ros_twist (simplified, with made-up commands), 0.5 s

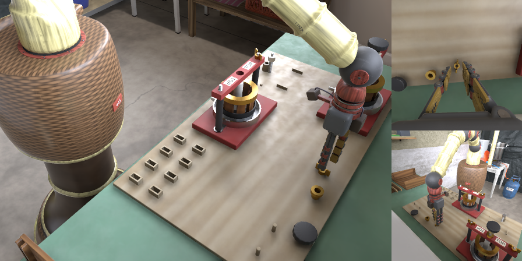R 820 -76 829, 0 1 -100, 42 91 0, 32. Camera 663 -780 1530, -19 70 -69, 96 26 0

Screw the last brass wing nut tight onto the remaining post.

twist: {linear: {x: -0.002, y: 0.001, z: -0.026}, angular: {x: 0.00, y: 0.00, z: 0.03}}
gripper: {position: 0.032}
